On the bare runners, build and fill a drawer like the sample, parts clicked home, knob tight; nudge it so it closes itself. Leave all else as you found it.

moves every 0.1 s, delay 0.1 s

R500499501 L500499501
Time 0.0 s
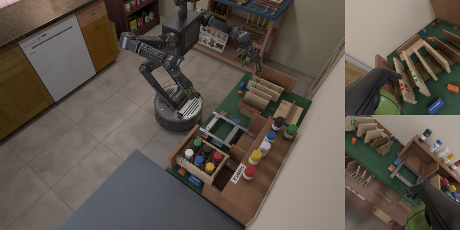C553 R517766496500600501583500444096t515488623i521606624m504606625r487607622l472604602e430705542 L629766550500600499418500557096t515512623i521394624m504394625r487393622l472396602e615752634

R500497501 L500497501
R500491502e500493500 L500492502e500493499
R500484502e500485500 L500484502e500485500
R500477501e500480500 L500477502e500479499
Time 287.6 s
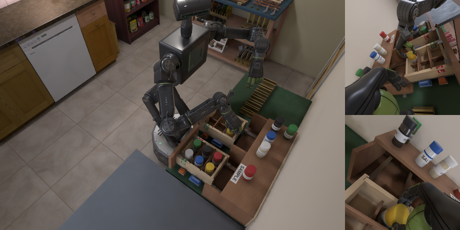C553 R581772429499600500579500439035t515519624i524569625m507570625r490542556l478542551e493747416 L608740489499600498522502598049t515485624i524421625m506421625r490460566l478461559e630721582

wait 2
Rt501511498i499496499m500495498
R499499501t500501500i500500501m500499500
R499498501t500498500i500502500m500502500
R500496501t500496500i500504500m500504500
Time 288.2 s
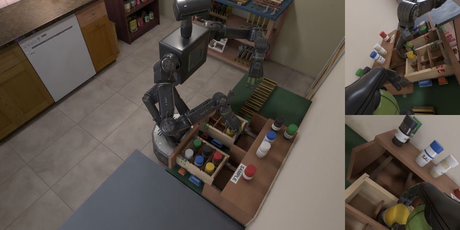C553 R580772429499600500579500439038t515518625i524570626m507571626r490542556l478542551e493747416 L608740489499600498522502598049t515485624i524421625m506421625r490460566l478461559e630721582

R500490501t500491499i500512499m500512499r500499502l500499501
R499481500t500482499i500520499m500520499r501497503l501498505
R500471500t500488500i500516500m500516500r500498506l500499503
R502462499500498500500r500499504l501498505
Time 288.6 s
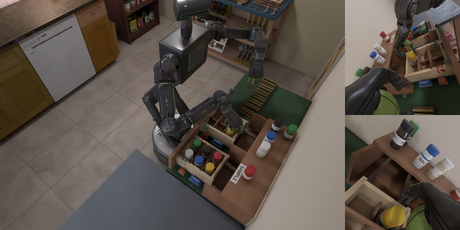C553 R581765429500600500579500439070t515503624i524588625m507589625r490540559l478540554e496744415 L608740489499600498522502598049t515485624i524421625m506421625r490460566l478461559e630721582

R508458495500494500500m500502500r500500503l501499504
R516459489500491500500t500501500r500500502
R523461483500487500500r500500502l500500502
R529463479500483500500r500500502l500500502
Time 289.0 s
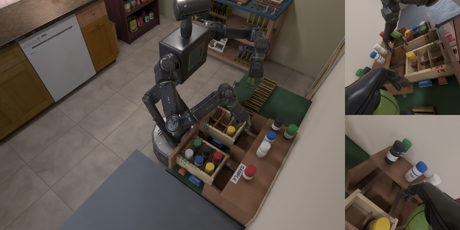C553 R587748425499600500587501450073t515503624i524590625m507591625r490540563l479539558e504736413 L608740489499600498522502598049t515485624i524421625m506421625r490460566l478461559e630721582

R531466477500481499500r500500502
R532470477500481499500r500500502
R532475478500481499500
R532479478500481499500
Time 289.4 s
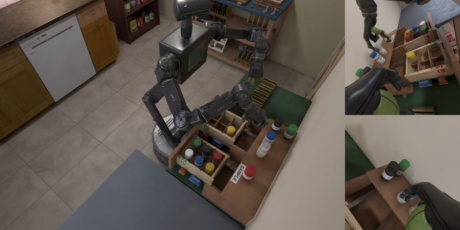C553 R602735415499600500597501476072t515503624i524590625m507591625r490540565l479539560e514727414 L608740489499600498522502598049t515485624i524421625m506421625r490460566l478461559e630721582

R532484477500481499500
R531488477500481499500
R529493478499482499500
R526498481499484499500
